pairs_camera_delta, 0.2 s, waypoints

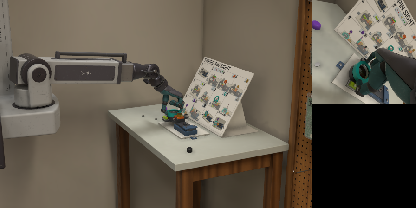R 80 38 2302, 6 98 20, 91 -13 39, 31, tips 15 12 113, 14 84 115, 7 33 70, -8 29 64, -17 31 56. Base. Camera 733, 0 -96 -28

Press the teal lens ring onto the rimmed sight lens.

position x=+0 y=+2 z=+1 grip=-15 thumb thumb_x=+2 thumb_y=+24 thumb_z=-6 index index_x=+4 index_y=-28 index_z=-7 middle middle_x=+0 middle_y=+0 middle_z=+0 ring ring_x=+0 ring_y=+0 ring_z=-1 little little_x=+0 little_y=+0 little_z=+0 | base forward=+0 left=+0 turn_left=+0.0
